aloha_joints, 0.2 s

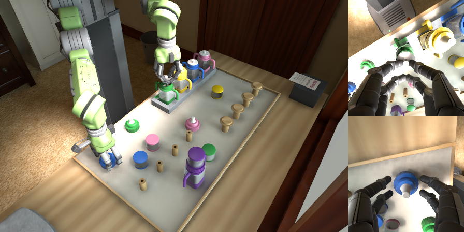R joints 32 -27 67 53 143 112 -59, 390 -388 36, 0 0 -100, -99 16 0, 61, tips 19 -38 147, 18 38 147, -18 38 147, -18 -38 147. L joints -38 -29 78 61 124 142 43, 373 -29 159, 0 0 -100, 49 87 0, 9, tips 18 12 146, 18 -13 146, -18 -6 146, -18 6 146. Torso joints 726. Base. Camera 883 -626 760, -43 54 -72, 78 62 0
[-0.658, -0.501, 1.359, 1.059, 2.172, 2.481, 0.746, 0.07, 0.018, 0.012, 0.146, 0.018, -0.013, 0.146, -0.018, -0.006, 0.146, -0.018, 0.006, 0.146, 0.551, -0.480, 1.162, 0.920, 2.502, 1.960, -1.031, 0.48, 0.019, -0.038, 0.147, 0.018, 0.038, 0.147, -0.018, 0.038, 0.147, -0.018, -0.038, 0.147, 0.726, 0.000, 0.000, 0.000]

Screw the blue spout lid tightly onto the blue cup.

[-0.660, -0.486, 1.292, 1.088, 2.212, 2.429, 0.787, 0.00, 0.018, 0.003, 0.143, 0.018, 0.000, 0.141, -0.018, 0.005, 0.140, -0.018, -0.005, 0.140, 0.552, -0.468, 1.141, 0.917, 2.514, 1.935, -1.020, 0.49, 0.019, -0.039, 0.147, 0.018, 0.039, 0.147, -0.018, 0.039, 0.147, -0.018, -0.039, 0.147, 0.726, 0.000, 0.000, 0.000]
